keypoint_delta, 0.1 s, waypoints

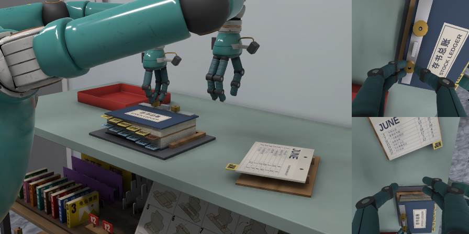R 128 237 1053, 0 100 0, -64 0 -77, 50, tips 0 -34 146, 12 33 147, -12 33 147. L -60 303 1262, 0 100 0, -48 0 -87, 14, tips 0 16 145, 12 -15 146, -12 -15 146. Base. Camera 406, 0 28 96, 100 -1 0

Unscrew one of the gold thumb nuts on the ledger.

R501500498496499500502499506t500500500i500500500m500500500 L502506499525500514475500490t500496499i500502500m500503499 B500500500
